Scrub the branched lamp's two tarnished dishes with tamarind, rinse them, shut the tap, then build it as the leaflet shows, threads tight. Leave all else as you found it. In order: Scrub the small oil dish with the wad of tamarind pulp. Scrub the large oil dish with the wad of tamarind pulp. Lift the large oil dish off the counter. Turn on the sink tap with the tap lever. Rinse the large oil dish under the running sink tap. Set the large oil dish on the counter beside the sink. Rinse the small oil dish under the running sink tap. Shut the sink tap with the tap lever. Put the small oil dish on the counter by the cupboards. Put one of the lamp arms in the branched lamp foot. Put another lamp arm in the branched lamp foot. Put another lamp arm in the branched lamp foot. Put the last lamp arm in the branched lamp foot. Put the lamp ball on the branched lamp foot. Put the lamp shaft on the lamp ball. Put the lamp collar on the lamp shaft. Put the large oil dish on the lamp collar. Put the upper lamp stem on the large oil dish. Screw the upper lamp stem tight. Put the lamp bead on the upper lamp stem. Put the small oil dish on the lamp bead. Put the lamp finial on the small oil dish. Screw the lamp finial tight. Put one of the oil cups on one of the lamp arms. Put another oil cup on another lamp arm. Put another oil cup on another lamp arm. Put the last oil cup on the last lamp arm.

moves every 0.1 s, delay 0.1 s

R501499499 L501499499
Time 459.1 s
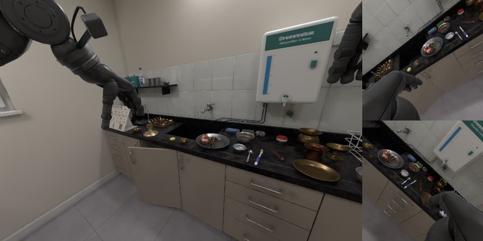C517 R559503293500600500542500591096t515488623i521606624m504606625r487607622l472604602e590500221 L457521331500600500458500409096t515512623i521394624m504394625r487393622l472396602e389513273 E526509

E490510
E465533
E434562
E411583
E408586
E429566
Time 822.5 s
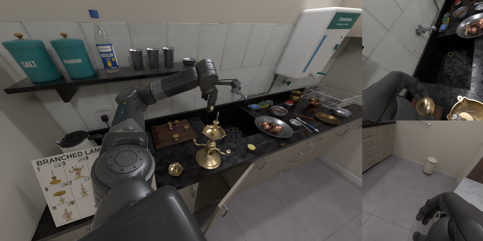C538 R621613091490594532595500530019t515530624i523564625m507564625r490540566l478539559e538556103 L535579377500600501459501409030t515476624i524431626m507431625r490458556l478458551e452562358 E557538

L516474478
L510484486
L505493495
L501498500
hold
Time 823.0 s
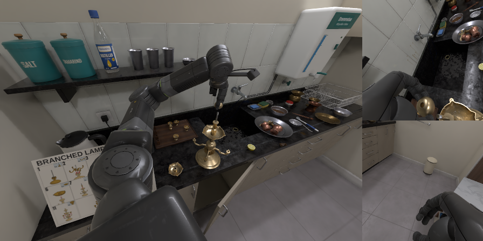C538 R621613091490594532595500530019t515530624i523564625m507564625r490540566l478539559e538556103 L539571370500600501459501409030t515476624i524431626m507431625r490458556l478458551e460561359 E557538

hold
hold
hold
L502500502
hold
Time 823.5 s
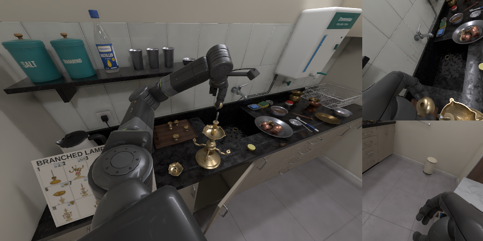C538 R621613091490594532595500530019t515530624i523564625m507564625r490540566l478539559e538556103 L539571370500600501459501409030t515476624i524431626m507431625r490458556l478458551e460561359 E557538

hold
hold
L501500501
L500501499
L500501497499500500500
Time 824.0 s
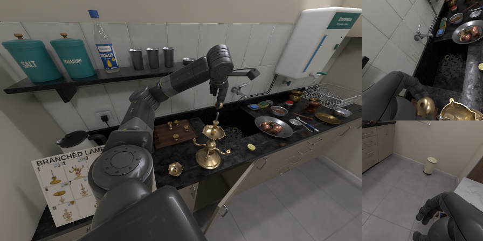C538 R621613091490594532595500530019t515530624i523564625m507564625r490540566l478539559e538556103 L539572370500600501458501409030t515476624i524431626m507431625r490458556l478458551e460561359 E557538

L499501496
L500501495499500499500
L500502495499500499500
L500502496
L499501496499500500500
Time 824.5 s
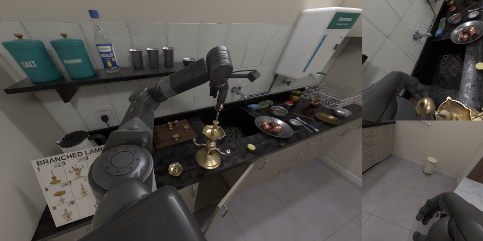C538 R621613091490594532595500530019t515530624i523564625m507564625r490540566l478539559e538556103 L539573367501600499458500409030t515476624i524431626m507431625r490458556l478458551e460561359 E557538

L500501496
L500503498499500499500
L500505499
L500505501
L500505501
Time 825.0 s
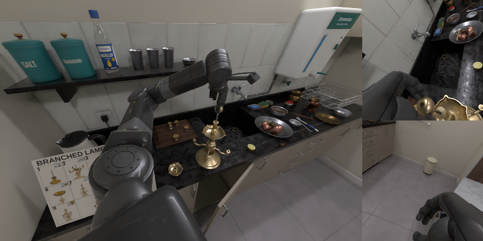C538 R621613091490594532595500530019t515530624i523564625m507564625r490540566l478539559e538556103 L539574365502600498458499409030t515476624i524431626m507431625r490458556l478458551e459562359 E557538

L501506502
L501506502
L501504502
L500502501
hold
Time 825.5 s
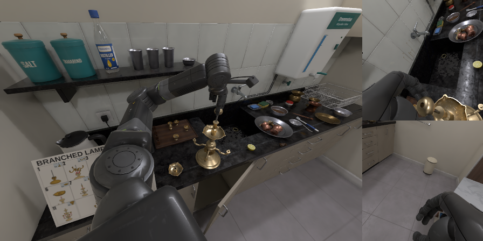C538 R621613091490594532595500530019t515530624i523564625m507564625r490540566l478539559e538556103 L539577365502600498458499409030t515476624i524431626m507431625r490458556l478458551e458562359 E557538

hold
hold
hold
L501512502
L501525502
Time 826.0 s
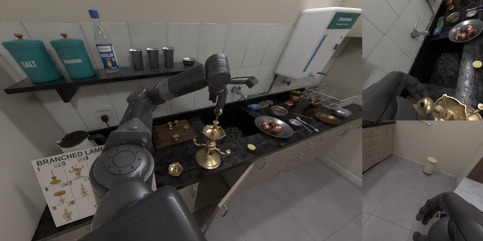C538 R621613091490594532595500530019t515530624i523564625m507564625r490540566l478539559e538556103 L539578365502600498458499409030t515476624i524431626m507431625r490458556l478458551e457563359 E557538

L500533502
L500529502t501490498i499505499m500505499r500499500
L500518501t500497500i500502500m500502500
Lt500501500i500499500m500499500r500501500
Lt500501500i500499500m500499500r500501500
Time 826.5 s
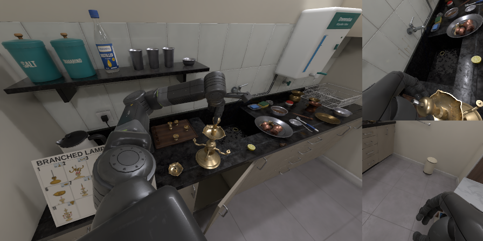C538 R621613091490594532595500530019t515530624i523564625m507564625r490540566l478539559e538556103 L539589365502600498458499409032t515478625i524431626m507431626r490458556l478458551e454565358 E557538

Lt500501500i500498500m500498500
Lt500502500i500497500m500498500
Lt500505500i500494500m500495500r500500501l500501501
Lt500504500i500496500r500500503l500500503
Lt500502500r500501504l501502505
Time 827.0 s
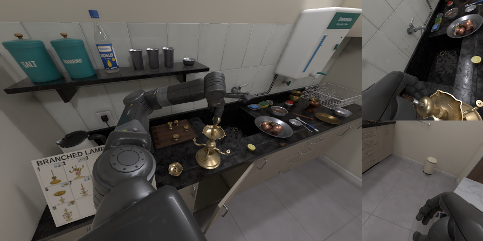C538 R621613091490594532595500530019t515530624i523564625m507564625r490540566l478539559e538556103 L539589365502600498458499409042t515482625i524425626m507425626r490459558l478459552e454565358 E557538

Lr500501507l500501503
Ll501502504
Lr500500504l501501504
Lr500500502l501501503
Ll500500502
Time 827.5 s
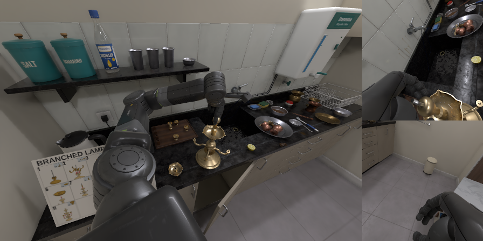C538 R621613091490594532595500530019t515530624i523564625m507564625r490540566l478539559e538556103 L539589365502600498458499409043t515482624i524425626m507424626r490460565l479461559e454565358 E557538

hold
hold
L499488503t500495500i500507500m500506500
L494479505500498500500e500490500
L479487511500495499500t500495500m500506500e478490496
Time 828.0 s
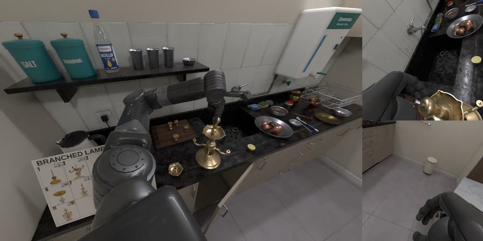C538 R621613091490594532595500530019t515530624i523564625m507564625r490540566l478539559e538556103 L538585366502600498459499409035t515479625i524430626m507429626r490460566l478461560e454564358 E557538

L463508516500491498500i500503499m500502499e455487488
L453527518499489497500t500493499i500503499m500503499r500500499l501500499
L451531517499489496500t500499500i500500499m500501500r500500501l501500500
L455539511499490496500t500499500i500498500m500500501
L460543504499490496500t500502500r500500501
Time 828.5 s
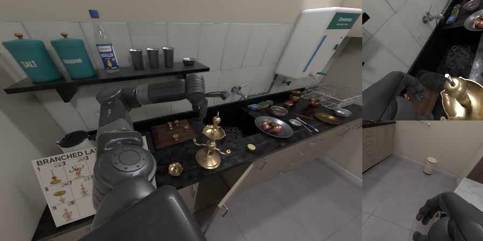C538 R621613091490594532595500530019t515530624i523564625m507564625r490540566l478539559e539556103 L518595372507600499474501403027t515475624i524432625m507432625r490460566l479461559e430556348 E557538

L465548496499490495500m500499500
L469549490499491495500
L472550484499492495500
L474550481498492495500
L475551478498492495500
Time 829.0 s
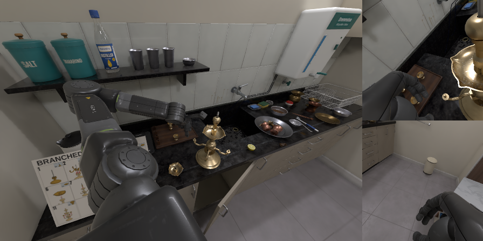C538 R621613091490594532595500530019t515530624i523564625m507564625r490540566l478539559e539556103 L503619367516599499489501401030t515476624i524431625m507431625r490460566l479461560e418547339 E557538

L477550476499492495500
L479548472500492496500
L481548470500492496500
L482547470500492496500
L483545471500492496500
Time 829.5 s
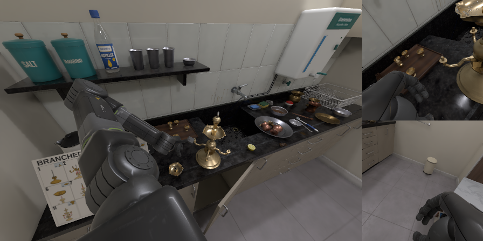C538 R621613091490594532595500530019t515530624i523564625m507564625r490540566l478539559e539556103 L493643353523597501502500400030t515476624i524431625m507431625r490460566l479461560e421551342 E557538

L485537476500493497500
L490527482500495497500
L494515491
hold
hold
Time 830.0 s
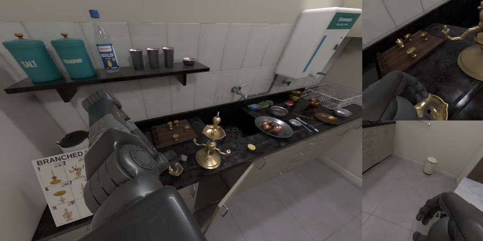C538 R621613091490594532595500530019t515530624i523564625m507564625r490540566l478539559e539556103 L488655345527596503510500400030t515476624i524431625m507431625r490460566l479461560e426558346 E557538

hold
L501508501
L501517500499500500500
L500522500
L500519501
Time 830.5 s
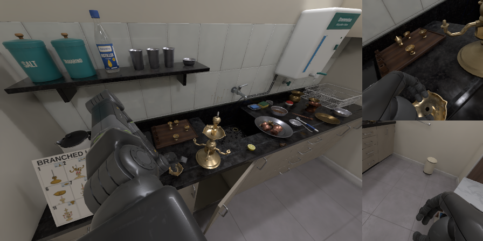C538 R621613091490594532595500530019t515530624i523564625m507564625r490540566l478539559e539556103 L488660344527596502510499400030t515476624i524431625m507431625r490460566l479461560e428562348 E557538

L500512501
hold
hold
Lt500498500i500502500m500503500
Lt500496500i500504500m500505500
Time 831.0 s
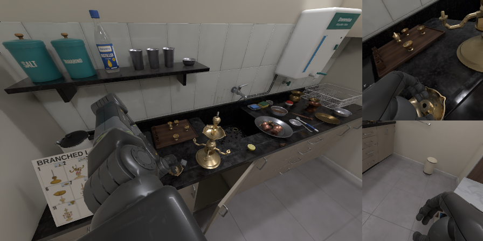C538 R621613091490594532595500530019t515530624i523564625m507564625r490540566l478539559e538556104 L488662344527596503510500400029t515475624i524431625m507432625r490460566l479461560e429564349 E557538

Lt500496500
Lt500496500i500504500m499505500
Lt500497500i500504500m499500500
Lt500497500i500504500
Lt500501500i500504500
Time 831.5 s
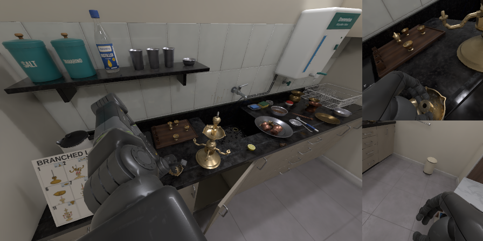C538 R621613091490594532595500530019t515530624i523564625m507564625r490540566l478539559e538556103 L488663344527596502509500400019t515470624i524437625m506435625r490460566l479461560e429564348 E557538

Lt500497499i499501499m500503499
Lt501487496i499506498m500508497r500500497l500500498
Lt502478492i498510496m500512495l500500497
Lt502476491i498511496m499512495r500500497
Lt502477492m499512495r500500497l501500497
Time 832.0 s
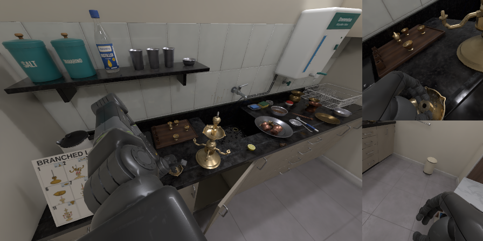C538 R621613091490594532595500530019t515530624i523564625m507564625r490540566l478539559e538556103 L488663344527596502509500400016t516468623i523439625m507436625r490460563l479461557e429564348 E557538

Lt502478492r500500497
Lr500500497l501499498
Lr500500497l500500498
hold
L500493502r500499497l500500498
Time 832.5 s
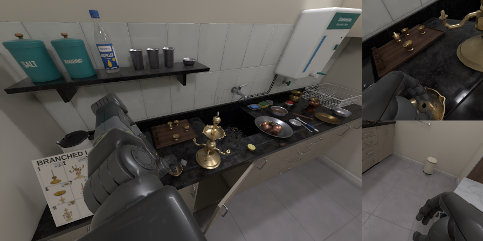C538 R621613091490594532595500530019t515530624i523564625m507564625r490540566l478539559e538556103 L488663344527596502509500400015t515468624i523439625m506437625r490460559l479461554e429564348 E557538

L501481503
L506467509
L512458517500502500500i499510497r500499499l500499499
L518453526499504500500
L521453531499505499500
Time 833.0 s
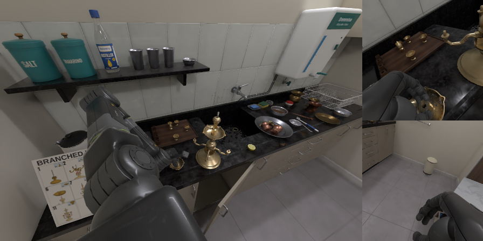C538 R621613091490594532595500530019t515530624i523564625m507564625r490540566l478539559e539556103 L492648350527596501507499400015t515468624i523439625m506437625r490459557l479460552e423554344 E557538

L522452534499505499500t501478492r499499499l500499499e481479482
L522453534499505499500e483486484
L522452534500505499500
L522453533500505499500
L523452532500505499500
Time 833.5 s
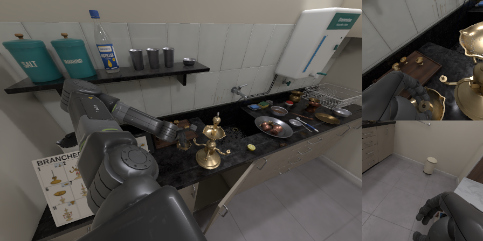C538 R621613091490594532595500530019t515530624i523564625m507564625r490540566l478539559e539556103 L502625365528596498499498400015t515468624i524439625m506436625r490458556l478459551e417547338 E557538

L524452531499505500500
L526452528500506500500
L528450525500507500500
L529450520500508500500
L530449517501509500500
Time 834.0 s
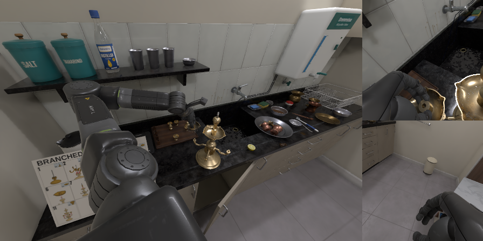C538 R621613091490594532595500530019t515530624i523564625m507564625r490540566l478539559e539556103 L514601378528596494488497401015t515468624i524439625m506436625r490458556l478459551e420550342 E557538

L533450512501510500500
L535451507501511500500
L538452500501513500500
L538455494501514500500
L535461491501513500500
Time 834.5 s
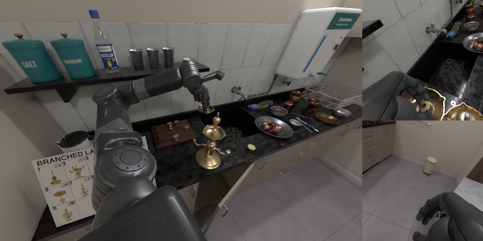C538 R621613091490594532595500530019t515530624i523564625m507564625r490540566l478539559e538556103 L531578379526596490469499405015t515468624i524439625m506436625r490458556l478459551e437559352 E557538

L528470490501510500500
L519481493501507500500e522500508
hold
hold
hold
